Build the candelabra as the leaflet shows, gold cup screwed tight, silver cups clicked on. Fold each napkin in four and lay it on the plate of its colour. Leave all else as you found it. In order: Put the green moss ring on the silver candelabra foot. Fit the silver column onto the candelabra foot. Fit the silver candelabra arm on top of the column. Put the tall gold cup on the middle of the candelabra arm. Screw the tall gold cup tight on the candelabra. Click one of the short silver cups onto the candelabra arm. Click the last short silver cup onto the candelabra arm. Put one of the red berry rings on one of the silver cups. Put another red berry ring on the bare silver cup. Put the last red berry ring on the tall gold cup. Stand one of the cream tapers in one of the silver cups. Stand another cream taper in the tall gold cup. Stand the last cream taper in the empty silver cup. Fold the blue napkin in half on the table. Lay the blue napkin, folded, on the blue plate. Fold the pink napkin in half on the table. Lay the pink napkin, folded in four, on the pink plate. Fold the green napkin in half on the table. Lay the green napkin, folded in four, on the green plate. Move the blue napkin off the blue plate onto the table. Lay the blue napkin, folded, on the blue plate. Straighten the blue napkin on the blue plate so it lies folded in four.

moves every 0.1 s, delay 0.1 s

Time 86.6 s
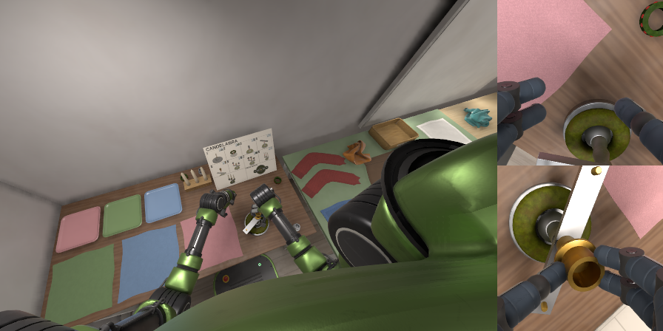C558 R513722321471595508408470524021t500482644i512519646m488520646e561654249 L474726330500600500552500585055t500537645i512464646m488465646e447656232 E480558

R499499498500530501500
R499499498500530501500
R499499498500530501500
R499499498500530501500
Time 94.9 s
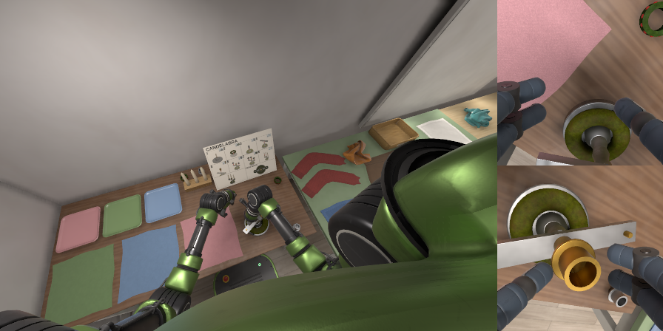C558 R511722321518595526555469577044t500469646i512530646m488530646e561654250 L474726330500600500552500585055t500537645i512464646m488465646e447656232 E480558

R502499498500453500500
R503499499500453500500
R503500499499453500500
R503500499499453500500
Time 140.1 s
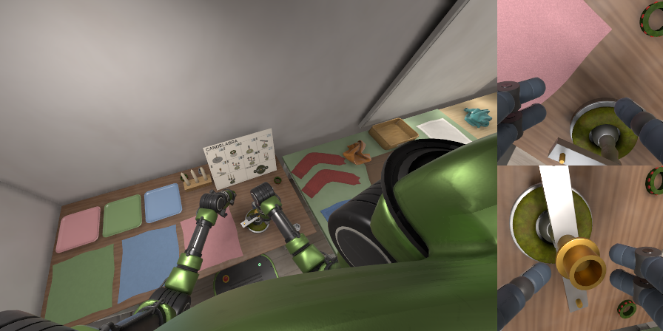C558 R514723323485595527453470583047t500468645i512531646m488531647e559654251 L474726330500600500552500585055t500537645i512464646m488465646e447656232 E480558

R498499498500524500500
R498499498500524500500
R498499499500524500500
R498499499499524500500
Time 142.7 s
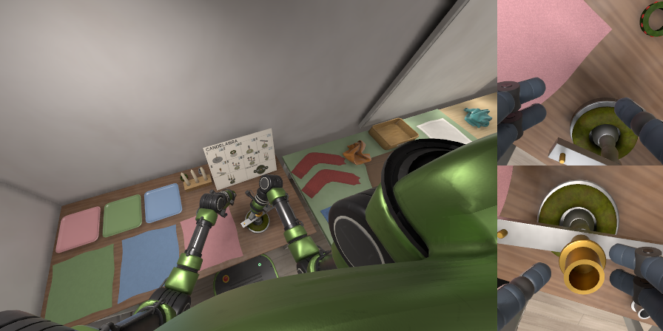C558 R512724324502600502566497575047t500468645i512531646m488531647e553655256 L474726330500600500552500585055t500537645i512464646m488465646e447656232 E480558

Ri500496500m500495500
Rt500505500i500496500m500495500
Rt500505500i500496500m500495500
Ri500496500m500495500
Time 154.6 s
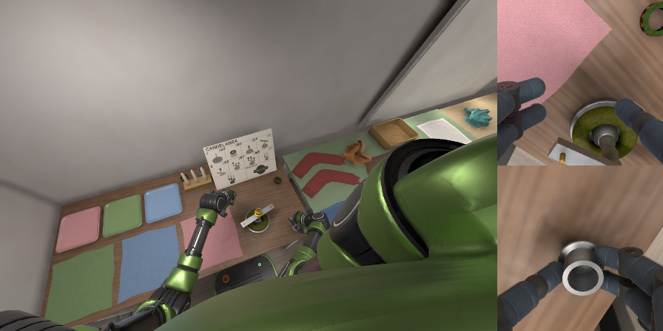C558 R567758316503600498578497437022t500481645i512520647m488520646e535653250 L474726330500600500552500585055t500537645i512464646m488465646e447656232 E480558

Ri500486495m500484495
Rm500483494
Rt500518493i500485495
hold
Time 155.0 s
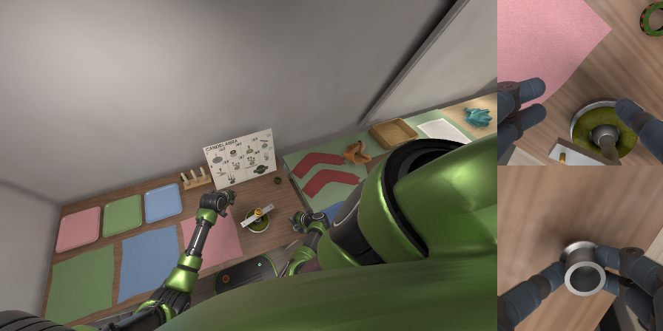C558 R567758316503600498578497437020t500482645i512519646m488519647e535653250 L474726330500600500552500585055t500537645i512464646m488465646e447656232 E480558

Rt500519492i500485494
Ri500484494m500482493
R500496500
R500492500
R499486500
R499479500
R498470502
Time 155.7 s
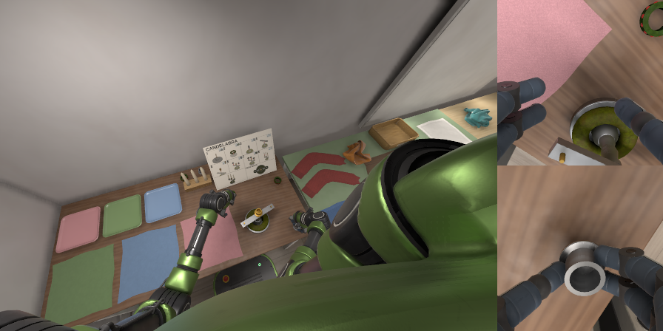C558 R567756316503600498578497437020t500482645i512519646m488519647e535653249 L473726330500600500552500585055t500537645i512464646m488465646e447656232 E480558

R497462504
R495457510
R491455515499500500500
R487456522
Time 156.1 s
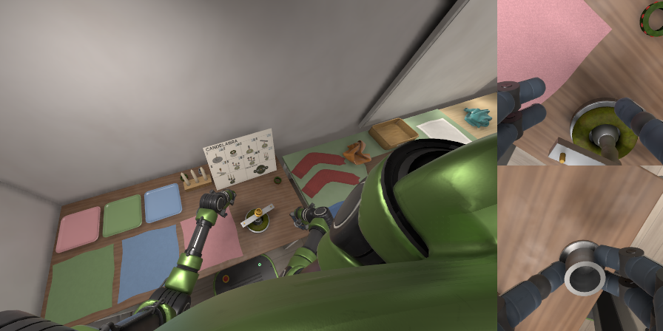C558 R566744318503600498578497437020t500482645i512519646m488519647e533652245 L474726330500600500552500585055t500537645i512464646m488465646e447656232 E480558

R483458527498500500500
R480461530498500500500
R478463532
R473466530499500500500
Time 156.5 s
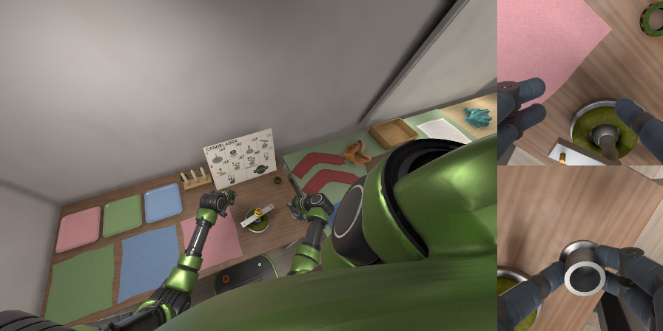C558 R560730327504600496578495437020t500482645i512519646m488519647e537652242 L474726330500600500552500585055t500537645i512464646m488465646e447656232 E480558

R467469527499500500500
R460476521
R455482515
R453488508
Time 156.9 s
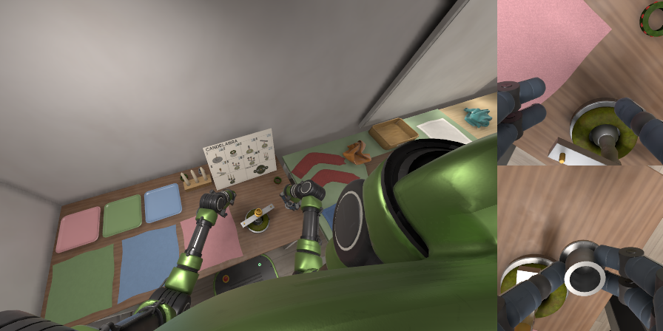C558 R549721336504600494578493437020t500482645i512519646m488519647e543653243 L473726330500600500552500585055t500537645i512464646m488465646e447656232 E480558

R454493503
R460496500
R467497499
R476498499
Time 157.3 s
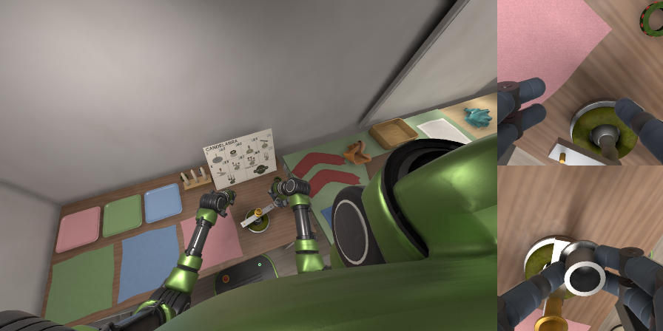C558 R535719337504600495578493437020t500482645i512519646m488519647e549653243 L474726330500600500552500585055t500537645i512464646m488465646e447656232 E480558

R484498499
R491499499
hold
hold
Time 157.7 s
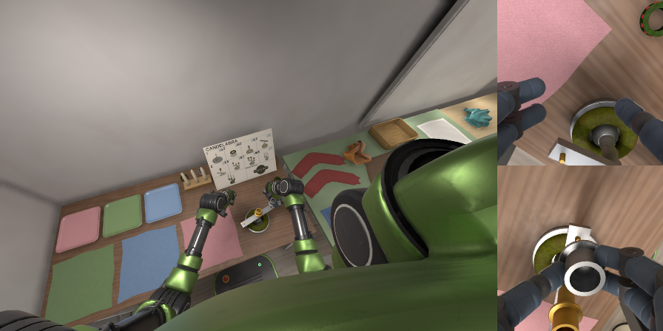C558 R530719337504600495577494437020t500482645i512519646m488519647e551653243 L474726330500600500552500585055t500537645i512464646m488465646e447656232 E480558

hold
hold
R500501499
R500504499
R500509499
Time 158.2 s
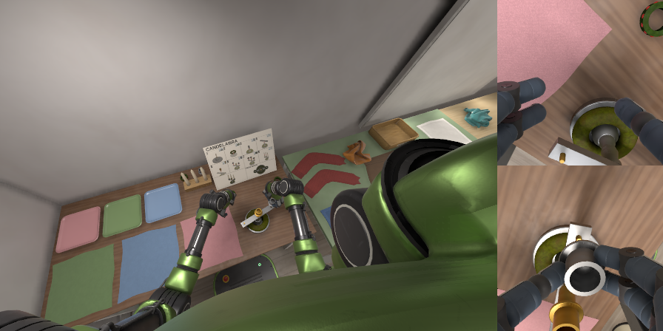C558 R530719337504600495578494437020t500482645i512519646m488519647e552653244 L474726330500600500552500585055t500537645i512464646m488465646e447656232 E480558

R500514499
R500517499
R500517499
R500514499
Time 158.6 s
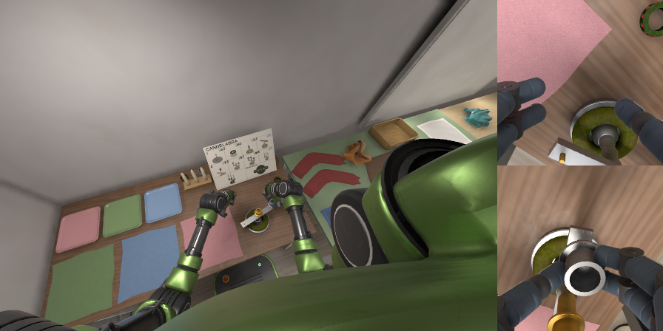C558 R530724337504600495578494437020t500482645i512519646m488519647e552653244 L474726330500600500552500585055t500537645i512464646m488465646e447656232 E480558

R500510499
R500507499
R500505499
R500505499
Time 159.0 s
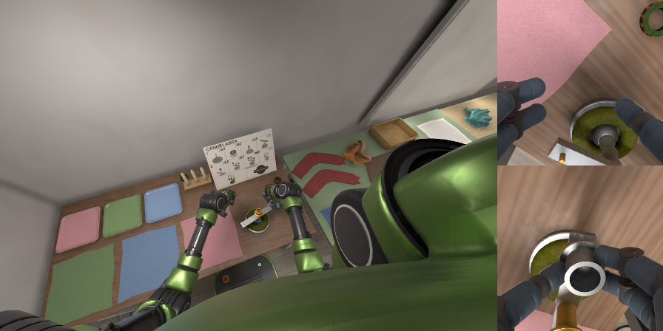C558 R530727337504600495578494437020t500482645i512519646m488519647e551653245 L474726330500600500552500585055t500537645i512464646m488465646e447656232 E480558

R500505499
R500505499t500518493i500483493m500481493
R500504499
hold
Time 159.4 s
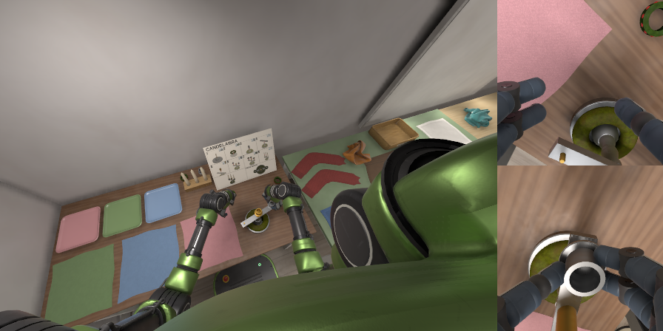C558 R530729337504600495578494437020t500482645i512519646m488519646e551653245 L474726330500600500552500585055t500537645i512464646m488465646e447656232 E480558

hold
R500502499
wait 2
R500502499
R500503499
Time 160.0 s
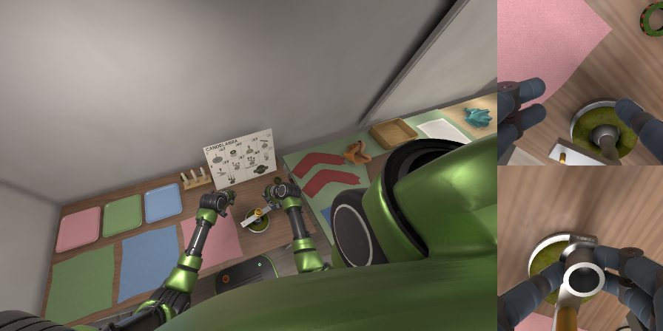C558 R530729337504600495578494437020t500482645i512519646m488519646e551653246 L474726330500600500552500585055t500537645i512464646m488465646e447656232 E480558

R500504499
R500505498
R501505498
R501506498
hold
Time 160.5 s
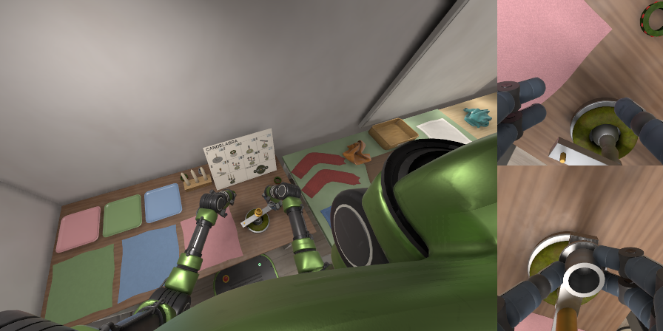C558 R530730338504600495577494437020t500482645i512519645m488519646e551654246 L474726330500600500552500585055t500537645i512464646m488465646e447656232 E480558

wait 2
Rt500525489i500480492m500478491
R500506499t500526488i500479491m500477490
R500507499m500476490
R500508498
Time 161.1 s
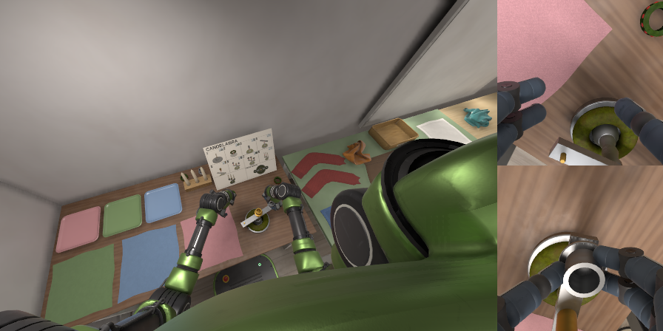C558 R530730338504600495577494437019t500482645i512518645m488519646e551654246 L474726330500600500552500585055t500537645i512464646m488465646e447656232 E480558

R501508498
hold
R500505498
R500505498
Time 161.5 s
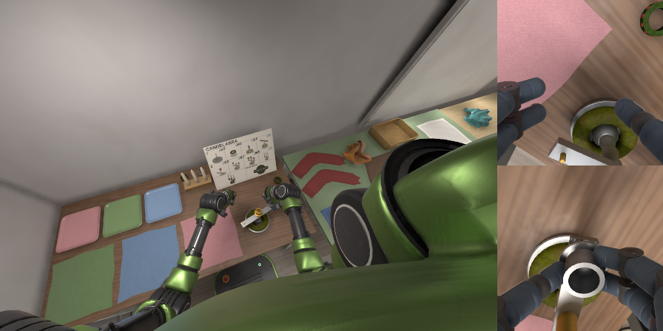C558 R530731338504600495577494437019t500482645i512518645m488518646e551654246 L474726330500600500552500585055t500537645i512464646m488465646e447656232 E480558

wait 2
R500506498
R500507498
R500508498
hold
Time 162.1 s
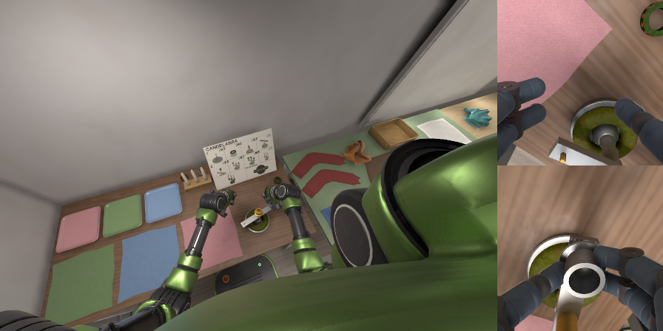C558 R530731338503600495578494437019t500483644i512519645m488519646e551654246 L474726330500600500552500585055t500537645i512464646m488465646e447656232 E480558

R501508498t500527486i500479492m500477491
hold
hold
hold
Rt500523490i500482494m500480493
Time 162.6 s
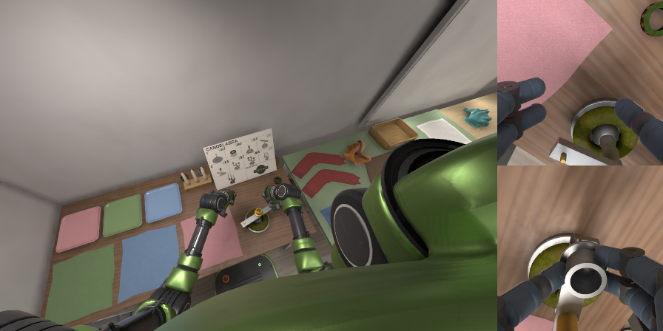C558 R530731338503600495578495437019t500483644i512519645m488519646e551654247 L474726330500600500552500585055t500537645i512464646m488465646e447656232 E480558

R501506498t500520491i500484495m500482494
R500505498t500518493i500485496m500483495
R500504498500500500500t500517493i500486496m500484495
R500502498t500516494i500487496m500485495
R500500499t500515494
R500499499t500515495i500488497m500486496
R500498499
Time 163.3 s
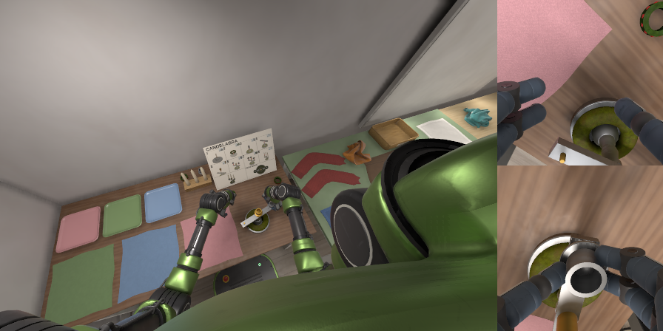C558 R530731337503600495577494437020t500483644i512520646m488520646e551654246 L474726330500600500552500585055t500537645i512464646m488465646e447656232 E480558

R500498499t500514495
R500498499
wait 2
Rt500511496i500491497m500490497
Rt500504499i500497499m500496499
Rt500499500i500501500m500501500
Rt500498500i500502500m500502500
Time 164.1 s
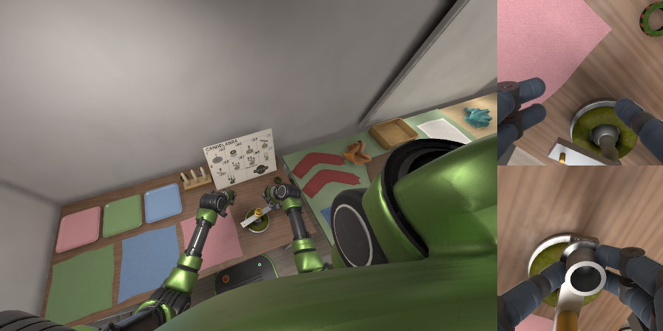C558 R530731337503600495577494437021t500482645i512520646m488520647e551653245 L474726330500600500552500585055t500537645i512464646m488465646e447656232 E480558

Rt500497500i500503500m500503500
Rt500496500i500504500m500504500
R500500499t500487500i500512500m500512499
Rt500487500i500510500m500510499
Ri500507500
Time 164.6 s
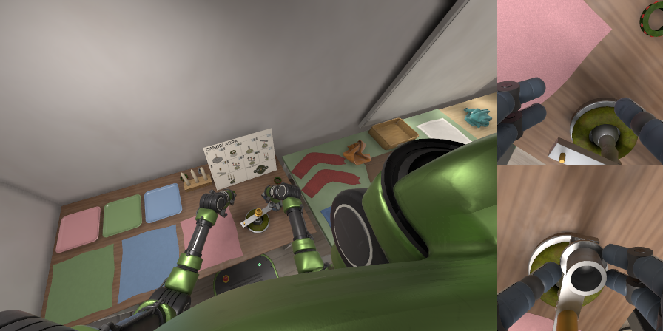C558 R530730337503600495577494437038t500473645i512529647m488528647e551653245 L474726330500600500552500585055t500537645i512464646m488465646e447656232 E480558

hold
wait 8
R500497499t500491500i500509500m500508500 L497496500t500495500i500505500m500504500
R500494499t500490501i500510500m500510501 L492492502500499500500
R500488499m500508500 L484484505500498500500m500504500
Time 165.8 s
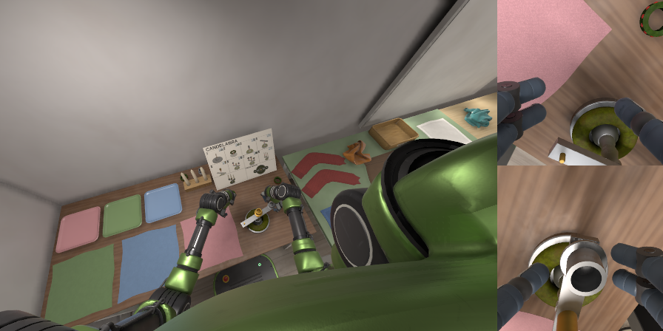C558 R530731337503600495577494437050t500466645i512533647m488534646e551653245 L474726330500600500552500585055t500537645i512464646m488465646e447656232 E480558

R500483499t500496500m500504500 L476476509500497500500t500495500i500505500m500504500
R500477500 L468468512500496500500t500498500i500501500m500501500
R501474501m500501500 L462463514500495500500t500493499i500505499m500505500
R503473505 L458460515500495500500t500499500i500501500m500501500
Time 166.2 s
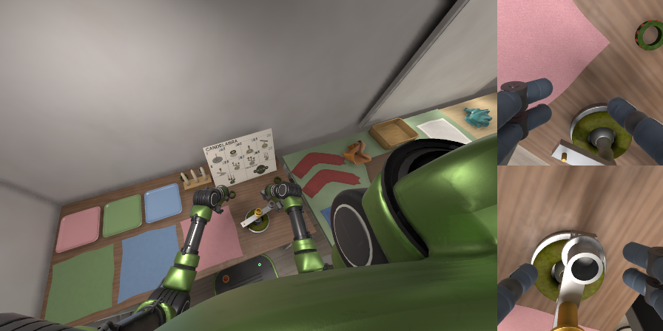C558 R530726337503600495578495437069t500456646i512542647m488542647e551653245 L467719333500600500550500587043t500530645i512470646m488470646e447656232 E480558

R506475510 L457459515500495500500t500493498i500506499m500505499
R508478515 L457459516500495500500t500501501i500500501m500500501
R510480519501500500500 L458459517500495501500
R511482521 L458459518500495501500m500499501
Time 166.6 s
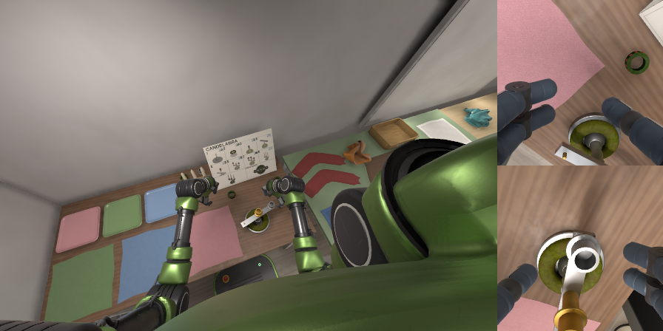C558 R531718340503600495578495437069t500456645i512542647m488543647e551654246 L453706338501600500545500589035t500526644i512474646m488473646e446656236 E480558

R511483521 L459459519500495501500
R511483521 L460459521500495500500
R511483521 L460460523500494499500
R511483521501500500500 L461460525499494498500
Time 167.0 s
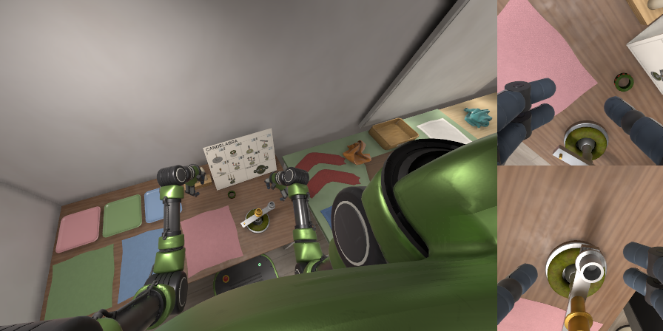C558 R534712347503600496578495437069t500456645i512542647m488543647e549655252 L439693344500600500540500592039t500528646i512472647m488472647e444654244 E480558

R511484521 L461461527499494498500
R512484521 L462461528499495498500
R512483521 L462461529500495498500
R511483521 L463461529500495498500
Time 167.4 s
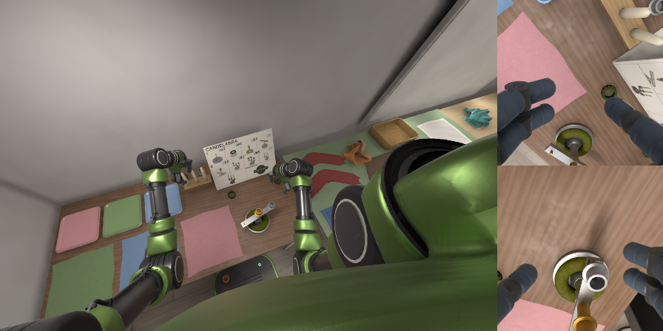C558 R538707355503600497578496437069t500456645i512542647m488543647e549656259 L426680353503600500533500594039t500528646i512472647m488472647e439651256 E480558

R511483521501500500500 L463461529500494498500
R510484519 L466464527500495498500
R509486517 L470467524500495498500
R507489513 L477475518
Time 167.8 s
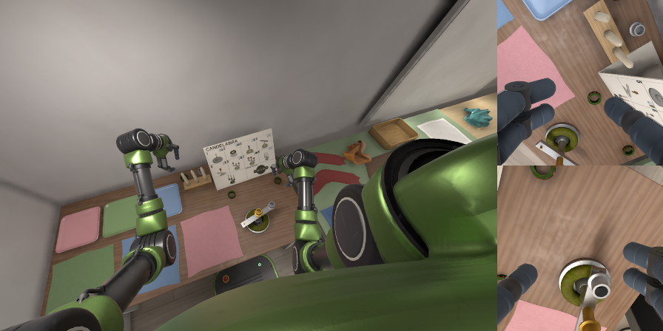C558 R541702362503600498578496437069t500456645i512542647m488543647e549656266 L414668362505600500528499596039t500528646i512472647m488472647e432645269 E480558

R505493508 L484482512500498499500
R503495504 L491490506
hold
L498497499501499500500
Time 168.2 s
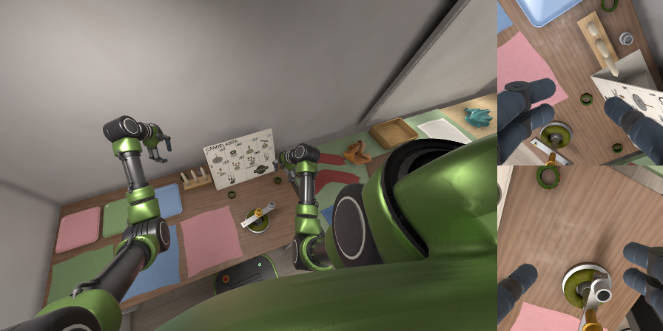C558 R543699365503600498578496437069t500456645i512542647m488543647e549656270 L408662367507600499525499597039t500528646i512472647m488472647e428640275 E480558

hold
hold
L500500499500500500500
B503498500
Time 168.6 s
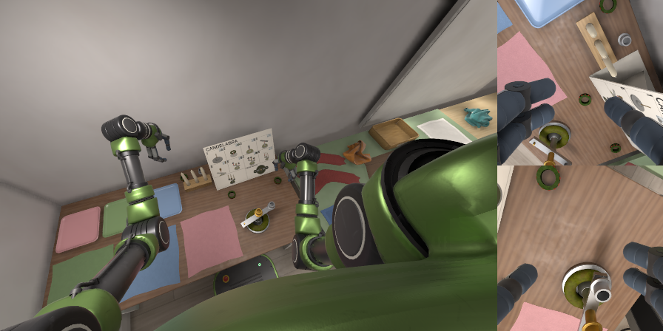C558 R543699366503600498578496437069t500456645i512542647m488543647e549656271 L408661367507600500524498597039t500528646i512472647m488472647e427640276 E480558

B513493500
B525486501
B534481501
B535481501
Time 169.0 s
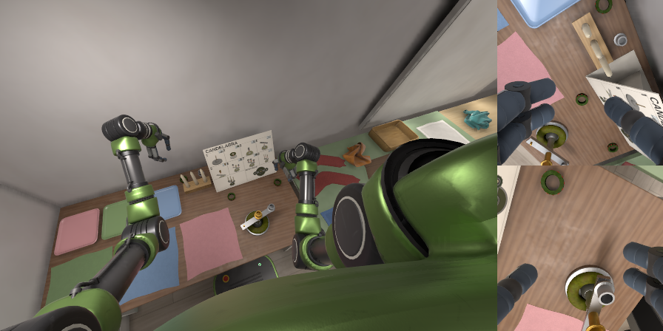C557 R544698368503600498578497437069t500456645i512542647m488543647e550656275 L408661369507600501524498597039t500528646i512472647m488472647e428640280 E480558

B529484501
B516491501
hold
hold
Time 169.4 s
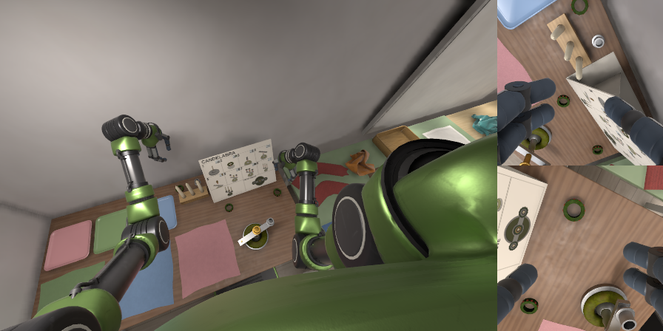C558 R543700363503600497578496437069t500456645i512542647m488543647e549656265 L407662365507600499524500597039t500528646i512472647m488472647e427639270 E480558

hold
hold
L501503508
hold
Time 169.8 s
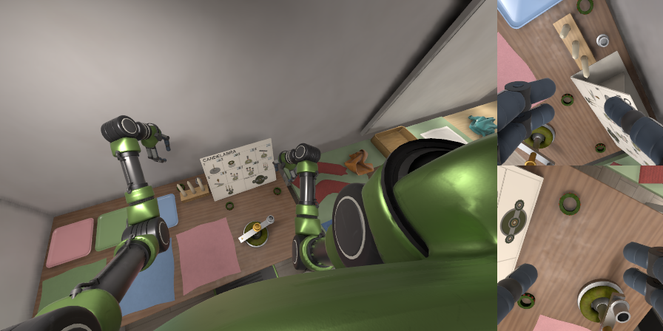C557 R544698367503600499578497437069t500456645i512542647m488543647e550656274 L408660368507600501524498597039t500528646i512472647m488472647e428640279 E480558

hold
hold
hold
hold
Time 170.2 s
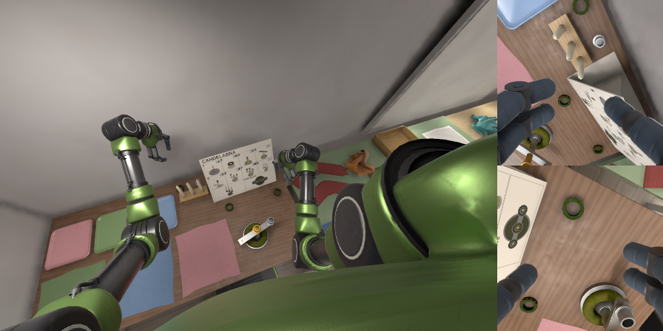C558 R543699365503600497578496437069t500456645i512542647m488543647e549656269 L408662367507600499524499597039t500528646i512472647m488472647e427640274 E480558

hold
hold
hold
hold
